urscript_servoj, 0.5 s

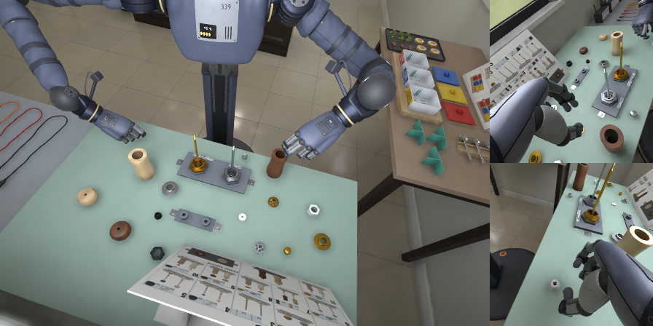R joints 92 86 -131 117 124 -42 -57, 288 -281 45, -34 17 -93, 44 90 0, 22, tips 16 21 107, 17 72 107, 6 44 73, -10 40 65, -22 39 59. L joints 43 58 -30 109 97 -79 -9, 466 220 229, -20 -19 -96, -60 80 -3, 27, tips 15 -26 124, 24 -68 125, 6 -68 125, -10 -41 66, -21 -39 59. Torso joints 769. Base. Camera 847 41 711, -55 8 -83, 1 100 9
servoj([1.6015, 1.5012, -2.2793, 2.0484, 2.1700, -0.7250, -0.9881]) # right
rq_move(196) # right
set_thumb([0.016, 0.021, 0.107]) # right
set_index([0.017, 0.072, 0.107]) # right
set_middle([0.006, 0.044, 0.073]) # right
set_ring([-0.010, 0.040, 0.065]) # right
set_little([-0.022, 0.039, 0.059]) # right
servoj([0.7583, 1.0093, -0.5162, 1.9099, 1.6922, -1.3865, -0.1624]) # left
rq_move(182) # left
set_thumb([0.015, -0.026, 0.124]) # left
set_index([0.024, -0.068, 0.125]) # left
set_middle([0.006, -0.068, 0.125]) # left
set_ring([-0.010, -0.041, 0.066]) # left
set_little([-0.021, -0.039, 0.059]) # left
set_torso([0.769])
set_base([0.000, 0.000, 0.0000])

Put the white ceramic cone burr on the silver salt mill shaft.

servoj([1.4113, 1.4677, -2.1467, 2.0128, 2.1976, -0.7120, -1.0381]) # right
rq_move(184) # right
set_thumb([0.016, 0.018, 0.106]) # right
set_index([0.016, 0.076, 0.108]) # right
set_middle([0.006, 0.044, 0.074]) # right
set_ring([-0.010, 0.040, 0.066]) # right
set_little([-0.021, 0.039, 0.059]) # right
servoj([0.5999, 1.1984, -0.4588, 1.9761, 1.5729, -1.2377, -0.3152]) # left
rq_move(183) # left
set_thumb([0.016, -0.026, 0.124]) # left
set_ring([-0.010, -0.040, 0.065]) # left
set_base([0.000, 0.000, -0.0001])
